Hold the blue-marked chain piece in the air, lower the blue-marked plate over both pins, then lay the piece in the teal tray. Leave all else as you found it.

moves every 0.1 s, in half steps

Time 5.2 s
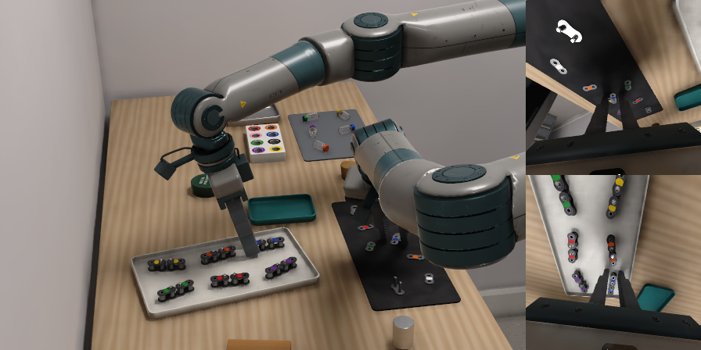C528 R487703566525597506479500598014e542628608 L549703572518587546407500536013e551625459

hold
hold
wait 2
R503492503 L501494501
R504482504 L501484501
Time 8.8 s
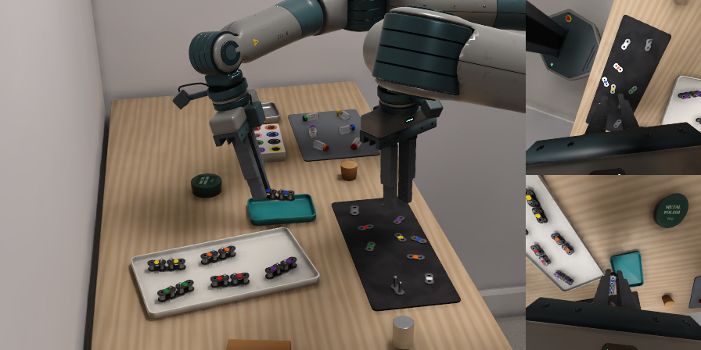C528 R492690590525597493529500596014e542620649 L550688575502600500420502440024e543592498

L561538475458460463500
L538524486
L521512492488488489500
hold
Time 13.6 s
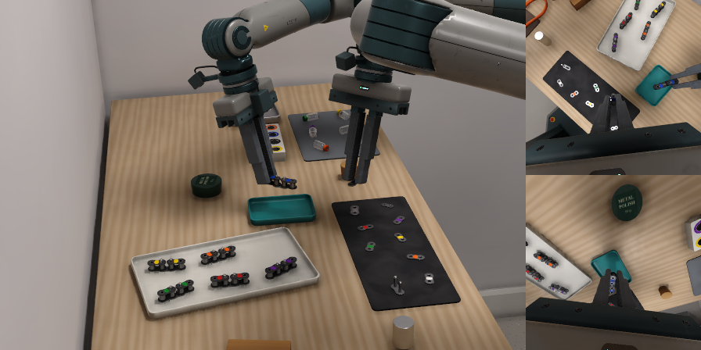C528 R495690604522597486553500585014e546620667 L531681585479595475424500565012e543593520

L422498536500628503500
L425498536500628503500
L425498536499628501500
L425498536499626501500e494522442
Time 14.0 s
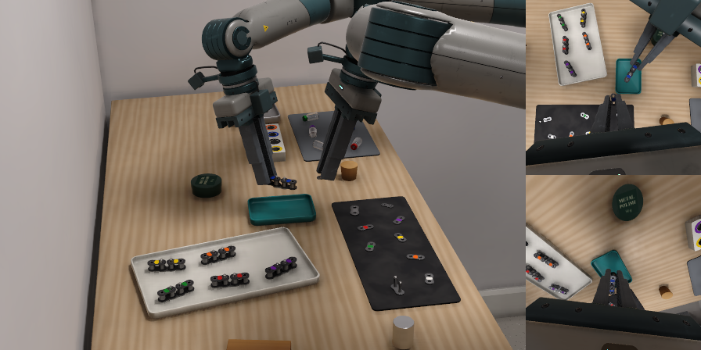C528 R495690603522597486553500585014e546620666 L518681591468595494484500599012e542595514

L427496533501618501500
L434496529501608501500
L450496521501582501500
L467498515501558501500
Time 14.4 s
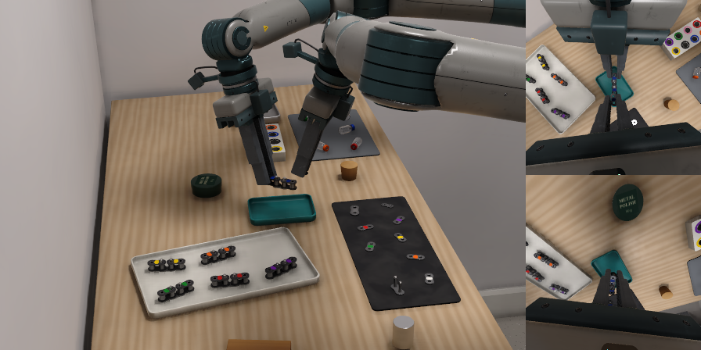C528 R495690603522597486553500585014e546620666 L508681596471595512538500593012e541599506

hold
hold
L500498500500506503500
hold
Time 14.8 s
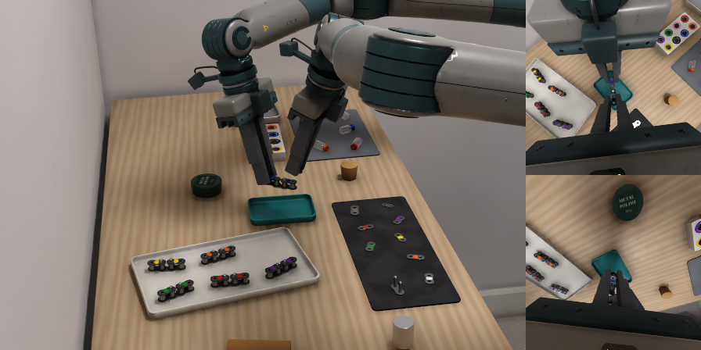C528 R495690603522597486553500585014e546620666 L507681597471594516547500588012e541600504

L501498499
L501498499500500500500
L501498499
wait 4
R500498497
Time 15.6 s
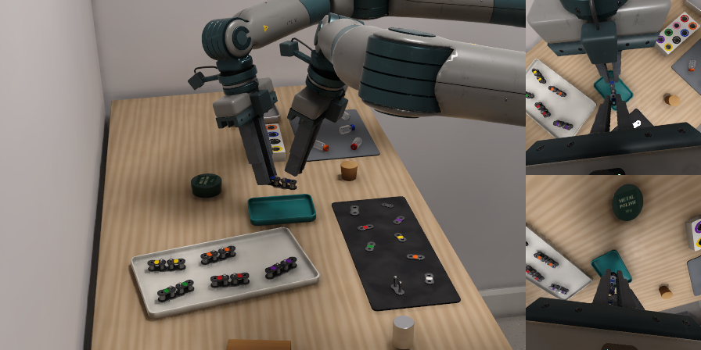C528 R495690603522597486553500585014e546620666 L507681597471594516547500588012e541600504

hold
R501498496
hold
hold
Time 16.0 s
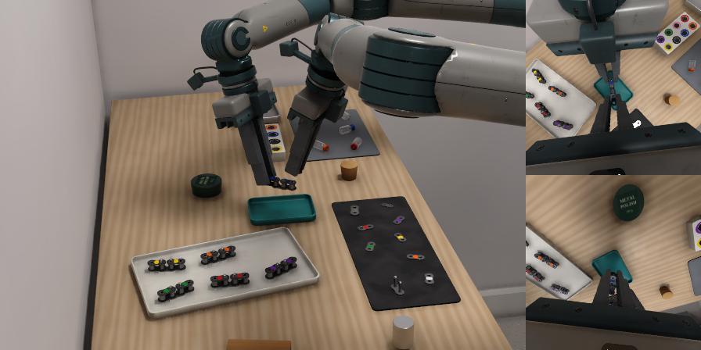C528 R494690603522597486553500585014e546620666 L507681597471594515547500588012e541600504

hold
L497500500501498499500
L490504505503494500500
L476510511504488498500
L468516517507482498500
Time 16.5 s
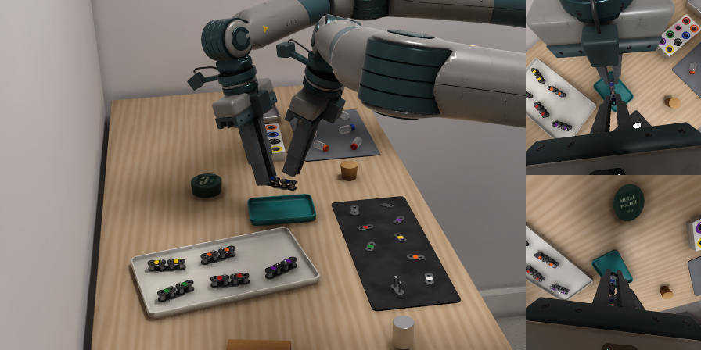C528 R494690603522597486553500585014e546620666 L505682597471594516545499589012e540601505

L468516517507484498500
L476512513507486498500
L486506506
hold
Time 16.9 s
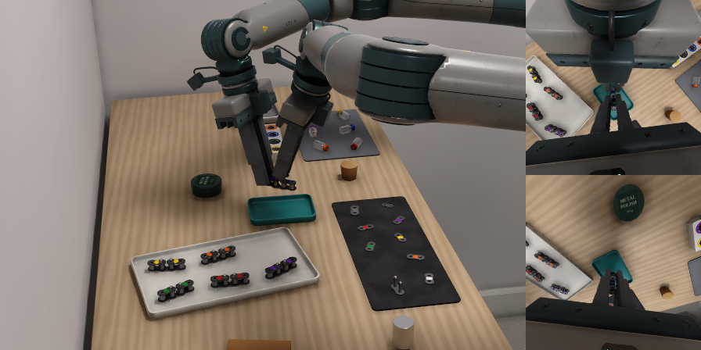C528 R494690603522597486553500585014e546620666 L500685600471594516537495593012e540605507

R501496499
hold
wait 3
L503498497501500501500
hold
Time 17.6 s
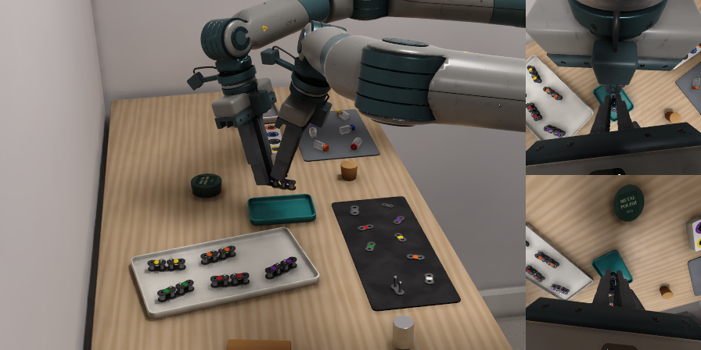C528 R494690603522597486553500585014e546620666 L500685600471594517537495593012e540605507

L503500497
L503502497503500500500
L501506499
L501506499
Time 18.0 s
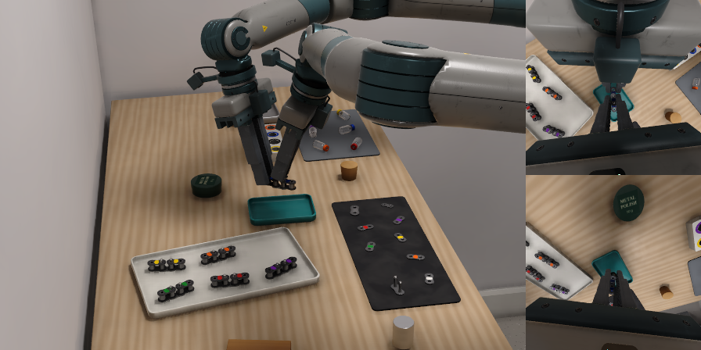C528 R494690603522597486553500585014e546620666 L500685600471594518537494593012e540605506

L501506499
L501506499
hold
L503502500
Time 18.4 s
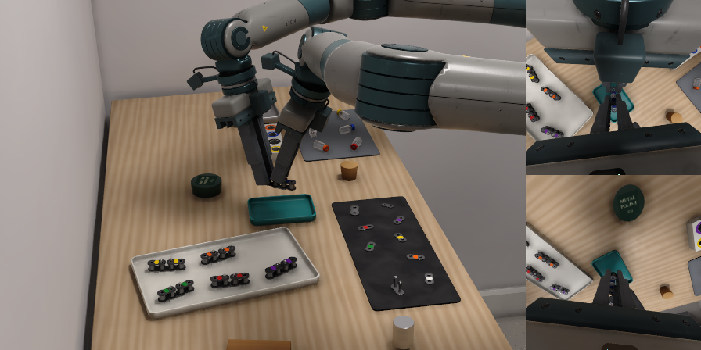C528 R494690603522597486553500585014e546620666 L500686600471594518537493593012e540606506

hold
hold
hold
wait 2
L503498497500500500510
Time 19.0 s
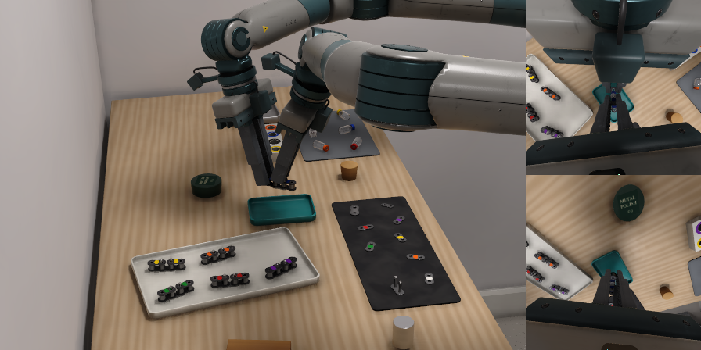C528 R494690603522597486553500585014e546620666 L500687600471594518537494593012e540606506

L503498497500500500508
hold
hold
L501496499
L504490498
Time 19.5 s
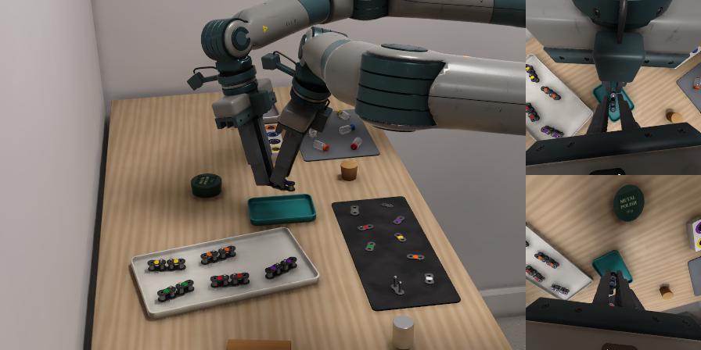C528 R494690603522597486553500585014e546620666 L500686600471594518537494593020e540606506

R503500497 L514480494
R504506496 L529468486
R505520489 L547458479
R508538483503500500500 L563446471
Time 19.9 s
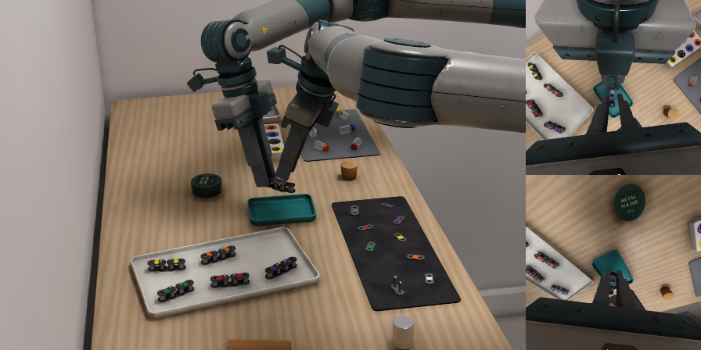C528 R494691603522597486553500585014e546621666 L503683598471594518537494593020e540603504

R506548481 L561448473500500500529
R505548486 L545458479
R504540493 L525476488
R503534497 L513488495
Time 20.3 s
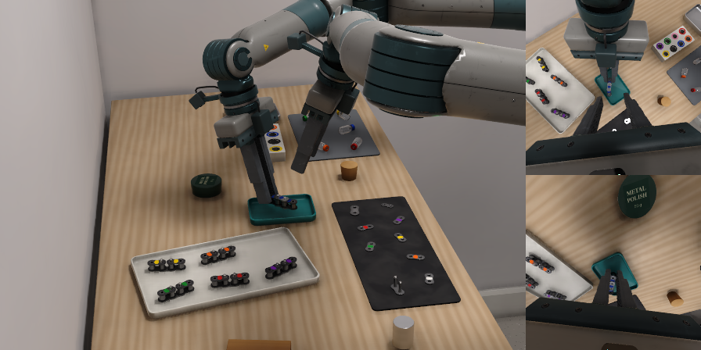C528 R495699600522597487553499585014e545625663 L511676594470594518537494593049e542598499

R501524499
R503516500
R501508499
hold
